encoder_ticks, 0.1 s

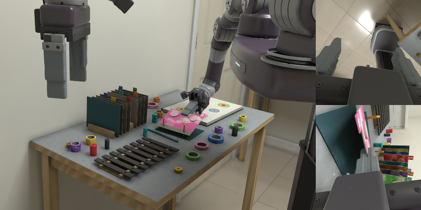R joints 78 96 19 48 -141 -81 -79, 248 -395 56, 46 81 -36, 18 31 93, 1. L joints 20 31 8 94 0 48 -20, 466 338 361, 0 0 -100, 0 -100 0, 94. Torso joints 881. Base. Camera 284 873 515, 6 -95 -32, -99 -8 6
2930,3145,2263,2597,443,1121,1151,1,2279,2403,2136,3113,2048,2589,1816,94,881,0,0,2048

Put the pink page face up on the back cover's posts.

2930,3163,2255,2582,443,1117,1154,0,2279,2403,2136,3113,2048,2589,1816,94,881,0,0,2048
